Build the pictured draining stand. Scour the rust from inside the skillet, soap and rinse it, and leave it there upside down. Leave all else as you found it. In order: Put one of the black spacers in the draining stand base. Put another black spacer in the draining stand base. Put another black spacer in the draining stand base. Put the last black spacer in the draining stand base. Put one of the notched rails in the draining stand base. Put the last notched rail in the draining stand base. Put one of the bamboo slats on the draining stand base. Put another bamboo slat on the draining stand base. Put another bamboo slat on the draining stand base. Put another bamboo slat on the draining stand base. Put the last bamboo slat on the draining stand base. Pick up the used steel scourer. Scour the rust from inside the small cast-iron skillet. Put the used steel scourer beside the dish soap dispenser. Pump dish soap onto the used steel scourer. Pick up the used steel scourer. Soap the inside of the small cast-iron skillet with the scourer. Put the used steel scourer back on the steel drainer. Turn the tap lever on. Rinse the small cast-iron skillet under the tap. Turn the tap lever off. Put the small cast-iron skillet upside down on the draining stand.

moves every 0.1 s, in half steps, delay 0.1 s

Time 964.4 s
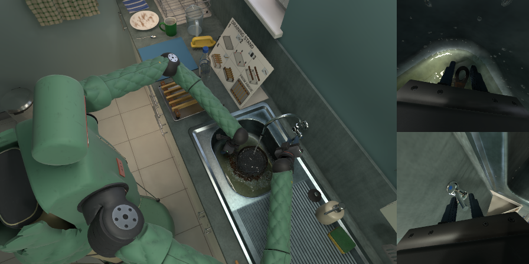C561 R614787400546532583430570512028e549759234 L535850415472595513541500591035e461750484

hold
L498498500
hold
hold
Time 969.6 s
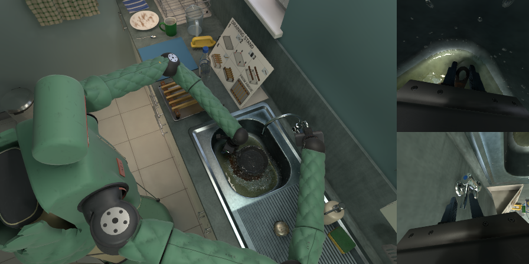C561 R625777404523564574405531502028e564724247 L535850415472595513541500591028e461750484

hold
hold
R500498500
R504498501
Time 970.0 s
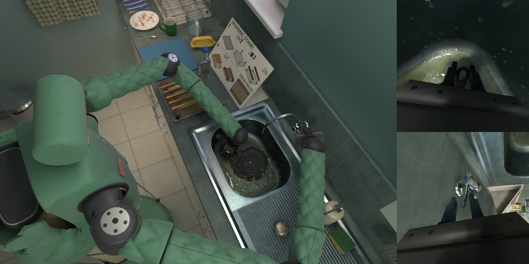C561 R625777404523564574405531502028e564724247 L535850415472595513541500591028e461750484

R505498503
R507500504
R496496499
hold
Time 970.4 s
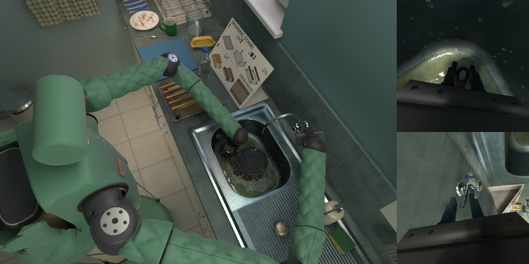C561 R626777405522564574405531502029e564725248 L535850415472595513541500591028e461750484

hold
hold
hold
hold
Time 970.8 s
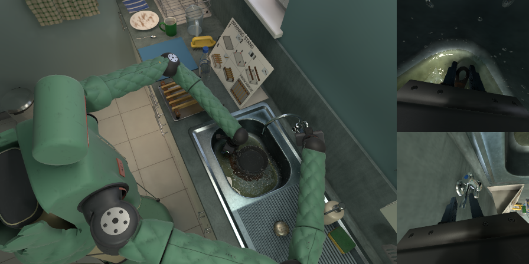C561 R625777405523564574405531502028e564725248 L535850415472595513541500591028e461750484

R498498500500500500500
hold
hold
hold
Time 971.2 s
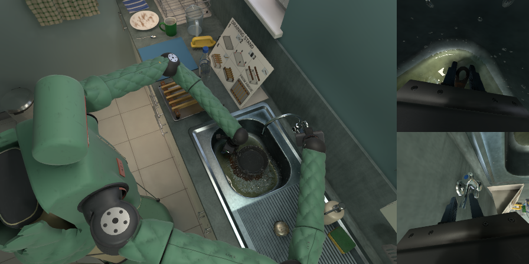C561 R625777405523564574405531502028e564725248 L535850415472595513541500591028e461750484

hold
hold
hold
hold
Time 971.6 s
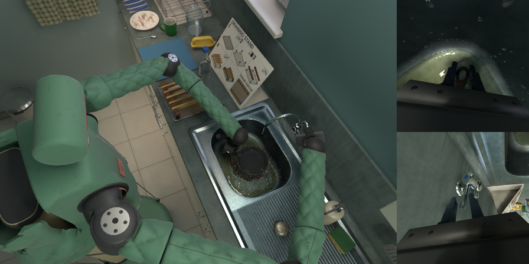C561 R625777405522564574405531502028e564725248 L535850415472595513541500591028e461750484

hold
hold
hold
hold
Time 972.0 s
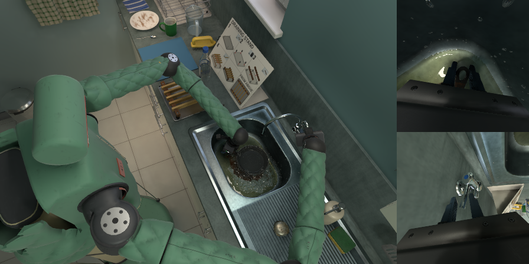C561 R625777405522564574405531502028e564725248 L535850415472595512541500591028e461750484

hold
hold
hold
hold
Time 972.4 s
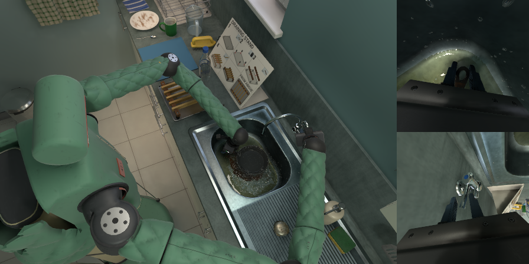C561 R625777405522564574405531502028e564725248 L535850415472595513541500591028e461750484

hold
hold
hold
hold
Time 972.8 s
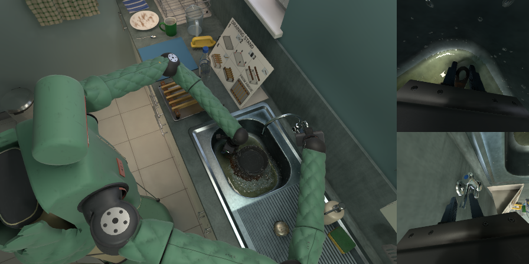C561 R625777405522564574405531502028e564725248 L535850415472595512541500591028e461750484

hold
hold
hold
hold
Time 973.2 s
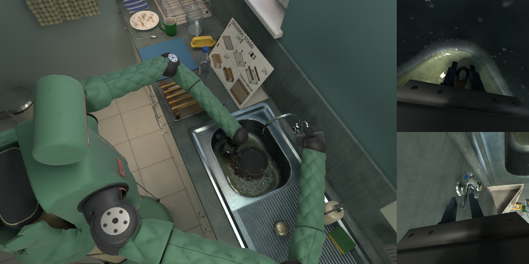C561 R625777405522564574405531502028e564725248 L535850415472595513541500591028e461750484

hold
hold
hold
hold
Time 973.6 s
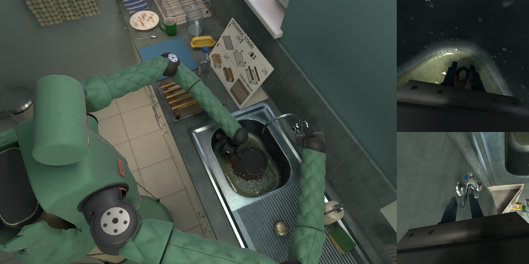C561 R625777405522564574405531502028e564725248 L535850415472595513541500591028e461750484

hold
hold
hold
hold
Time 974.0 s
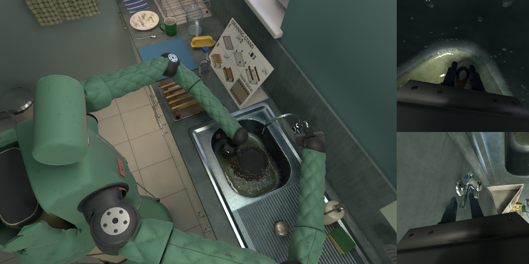C561 R625777405522564574405531502028e564725248 L535850415472595512541500591028e461750484

hold
hold
hold
hold
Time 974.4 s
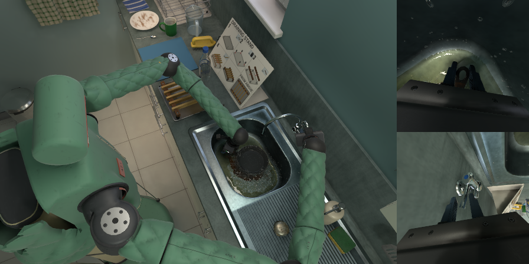C561 R625777405522564574405531502028e564725248 L535850415472595512541500591028e461750484

hold
hold
hold
hold
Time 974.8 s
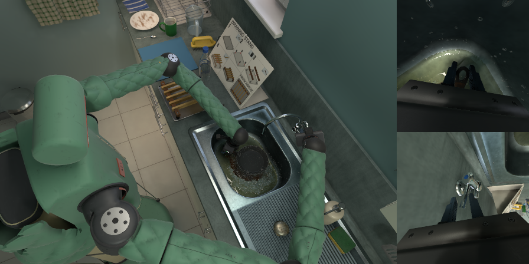C561 R625777405522564574405531502028e564725248 L535850415472595512541500591028e461750484

hold
hold
hold
hold
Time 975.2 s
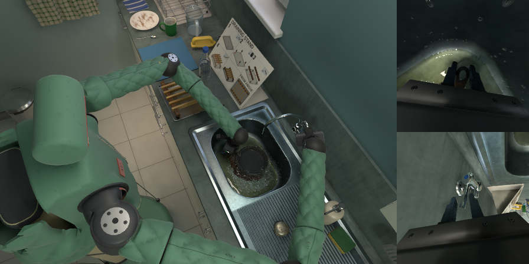C561 R625777405522564574405531502028e564725248 L535850415472595512541500591028e461750484

hold
hold
hold
hold
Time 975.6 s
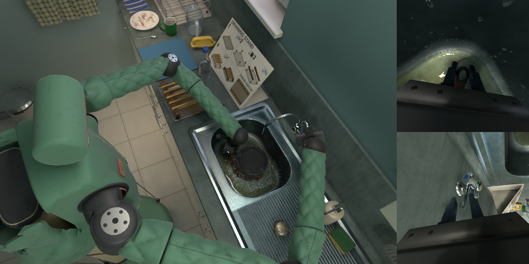C561 R625777405522564574405531502028e564725248 L535850415472595512541500591028e461750484

hold
hold
hold
hold
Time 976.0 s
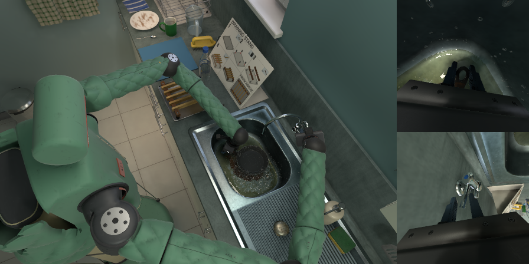C561 R625777405522564574405531502028e564725248 L535850415472595512541500591028e461750484

hold
hold
hold
hold
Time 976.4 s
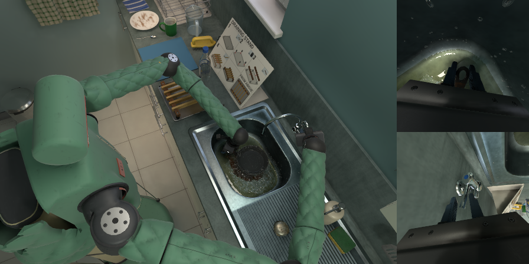C561 R625777405522564574405531502028e564725248 L535850415472595512541500591028e461750484

hold
hold
hold
hold
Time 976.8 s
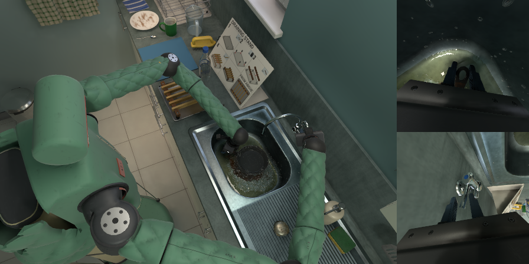C561 R625777405522564574405531502028e564725248 L535850415472595512541500591028e461750484

hold
hold
hold
hold
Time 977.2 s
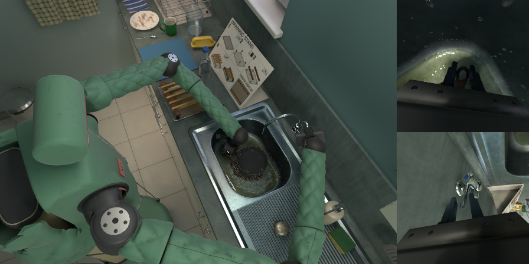C561 R625777405522564574405531502028e564725248 L535850415472595512541500591028e461750484

hold
L498498501
hold
hold
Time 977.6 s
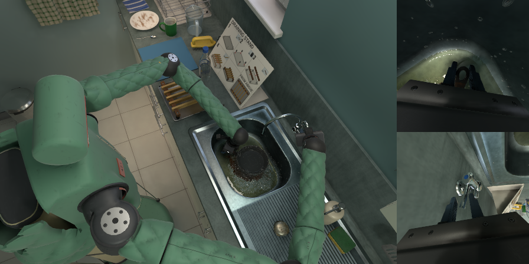C561 R625777405522564574405531502028e564725248 L535850415472595512541500591028e461750484

hold
hold
hold
hold
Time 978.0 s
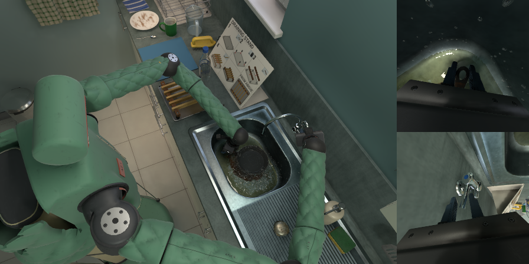C561 R625777405522564574405531502028e564725248 L535850415472595512541500591028e461750484

hold
hold
hold
hold
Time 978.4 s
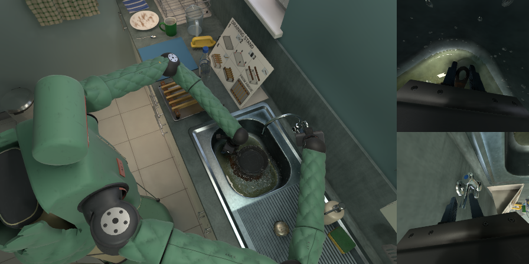C561 R625777405522564574405531502028e564725248 L535850415472595513541500591028e460750484

hold
hold
hold
hold
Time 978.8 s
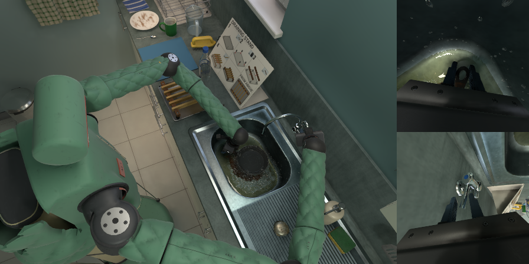C561 R625777405522564574405531502028e564725248 L535850415472595512541500591028e460750484

hold
hold
hold
hold
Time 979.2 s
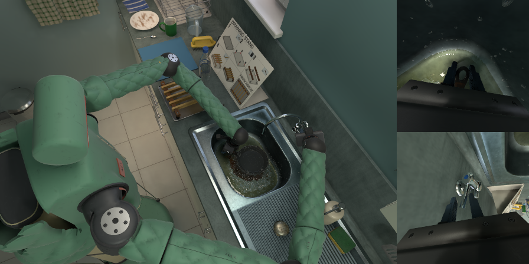C561 R625777405522564574405531502028e564725248 L535850415472595512541500591028e460750484

hold
hold
R494492490499500498513 L503474497497500495500
R489486479499500498514 L512452495496498491500
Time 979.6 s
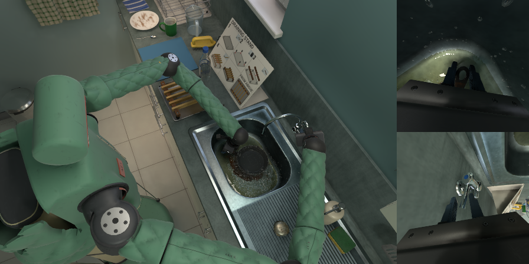C561 R625777404522564574405531502028e564725247 L535849415472595512541500591028e460750485

R484474465 L518434492495498486500
R479464460 L519428488493498486500
R479462453 L521428489493498486500e502476509
R477466445 L524432487493498486500e505476505
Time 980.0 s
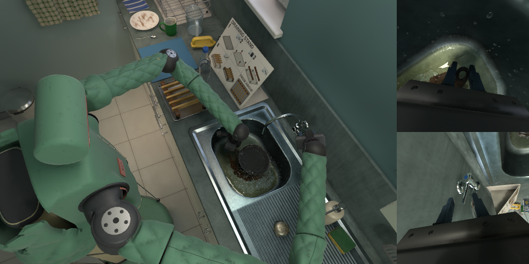C561 R623772397523564574405532502042e561722238 L540837413481598508540500592027e459744489

R472474431500500500500 L521436481495494486500e508482500
R466478420 L517438473497490489500e512486495
R462482412 L511442466496488491500e517490490
R461482408 L510444459496486491500e520492486
